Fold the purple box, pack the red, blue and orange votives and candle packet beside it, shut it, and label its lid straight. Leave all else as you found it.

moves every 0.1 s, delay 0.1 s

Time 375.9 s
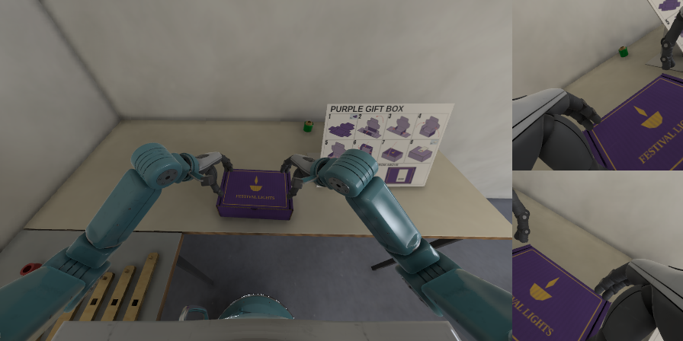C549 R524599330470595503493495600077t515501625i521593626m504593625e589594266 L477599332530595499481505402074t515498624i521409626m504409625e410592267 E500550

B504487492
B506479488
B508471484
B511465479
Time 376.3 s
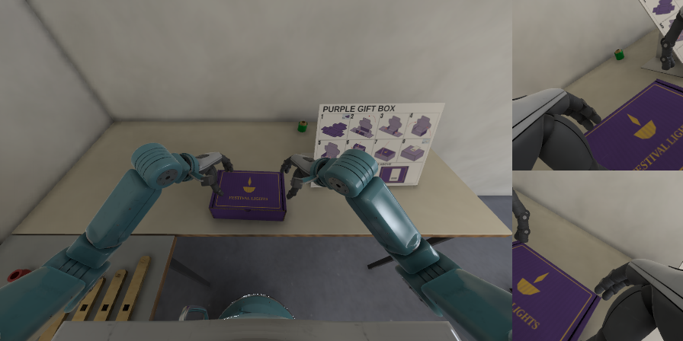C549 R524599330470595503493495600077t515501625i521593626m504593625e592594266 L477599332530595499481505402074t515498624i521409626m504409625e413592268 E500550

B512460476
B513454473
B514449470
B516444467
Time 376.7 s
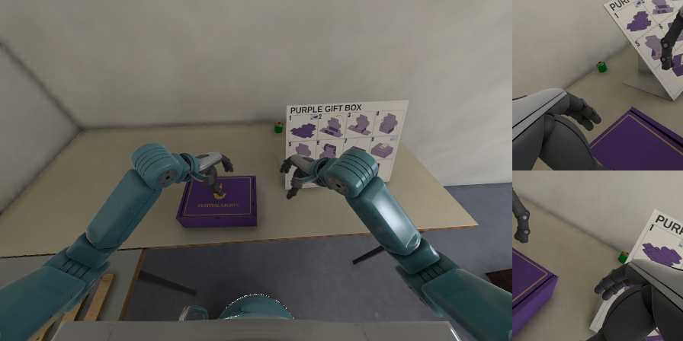C549 R524599330470595503493495600077t515501625i521593626m504593625e593594266 L477599332530595499481505402074t515498624i521409626m504409625e414592269 E500550

B517440465
B517437463
B517435461
B518434461
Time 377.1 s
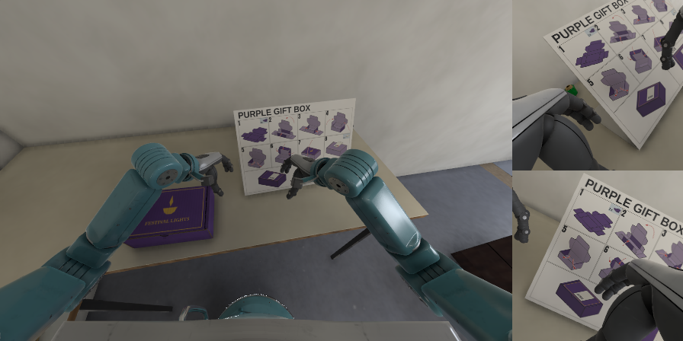C550 R524599330470595503493495600077t515501625i521593626m504593625e594594266 L477599332530595499481505402074t515498624i521409626m504409625e415592269 E500550

B518433460
B518432460
B518432460
B518434461
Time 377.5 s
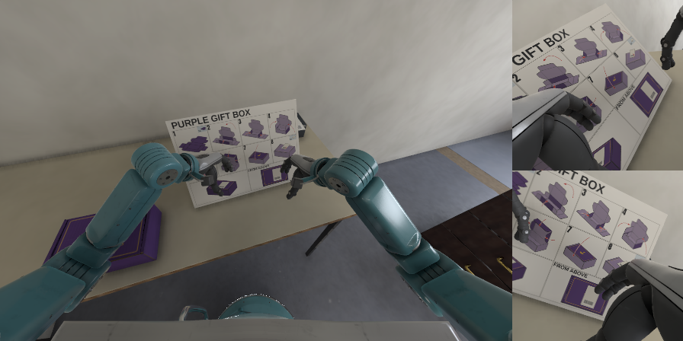C550 R524599330470595503493495600077t515501625i521593626m504593625e594594266 L477599332530595499481505402074t515498624i521409626m504409625e415592269 E500550

B518437463
B517440465
B516443466
B514447468
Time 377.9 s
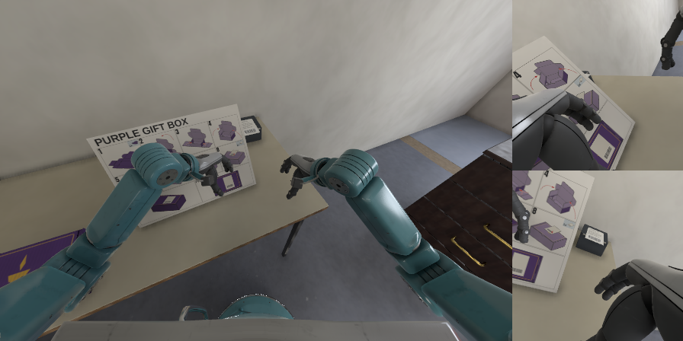C550 R524599330470595503493495600077t515501625i521593626m504593625e593594266 L477599332530595499481505402074t515498624i521409626m504409625e414592269 E500550

B513452472
B512458475
B511464479
B509470482
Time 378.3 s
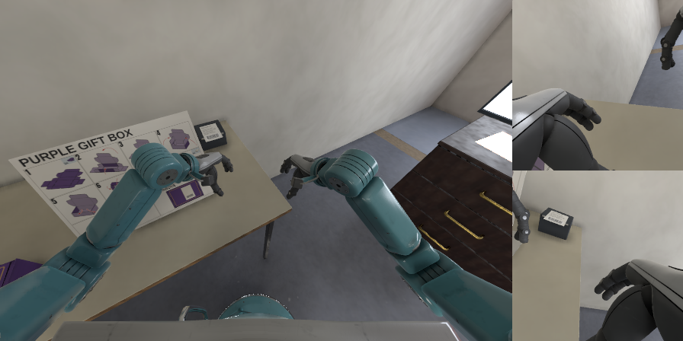C550 R524599330470595503493495600077t515501625i521593626m504593625e591594266 L476599332530596499481505402074t515498624i521409626m504409625e412592268 E500550

B507477486
B505484490
B503491495
hold
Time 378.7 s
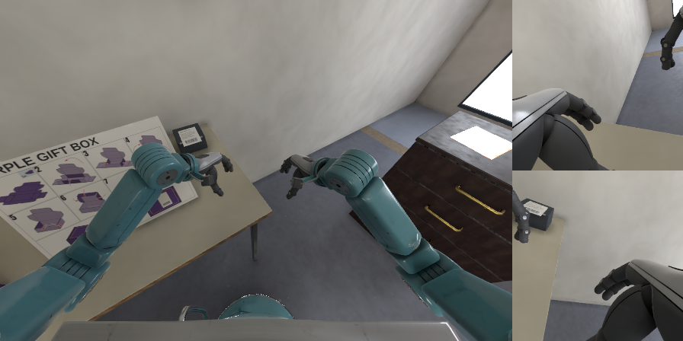C550 R524599330470595503493495600077t515501625i521593626m504593625e589594266 L476599332530596499481505402074t515498624i521409626m504409625e410592267 E500550

hold
R502499504501494498500m500498500 L493503507506495502500t500499500i500501500m500502500
R505498508502487497500t500506500i500495500m500493500 L487505516511490505500t500493500i500507500m500507500
R507497510502484497500t500510500i500490500m500488500 L484507519513488507500t500488500i500511500m500512500
